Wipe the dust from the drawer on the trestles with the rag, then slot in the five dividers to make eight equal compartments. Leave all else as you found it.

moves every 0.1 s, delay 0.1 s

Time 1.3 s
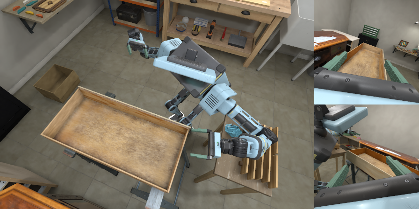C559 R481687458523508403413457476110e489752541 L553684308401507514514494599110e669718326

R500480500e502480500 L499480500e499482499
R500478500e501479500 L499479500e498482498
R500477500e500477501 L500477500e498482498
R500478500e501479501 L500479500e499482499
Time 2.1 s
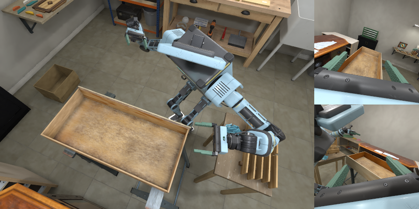C559 R481668458523508403413457476110e489732541 L552664308401507514514494599110e667702324

R500484500500500499500e503484499 L499485500e499485500
R499489500e503489499 L499490500e499491500
R499495499e502495500 Le498498499
R500499499 L500499499501499499500
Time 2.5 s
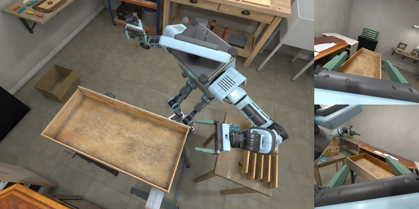C559 R481663458523507403413458476110e491727541 L552660308401507514514494599110e666698324

hold
L500499500500500500500
hold
hold
B500499500
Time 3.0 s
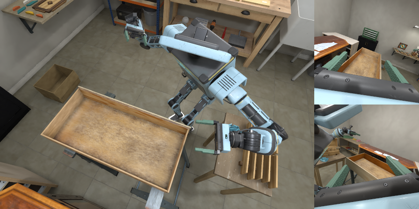C559 R481663458523507403413457476110e491727541 L552660308401508514513493599110e666698324

B501497502
L500499501 B502495503
B503493504
B504490506
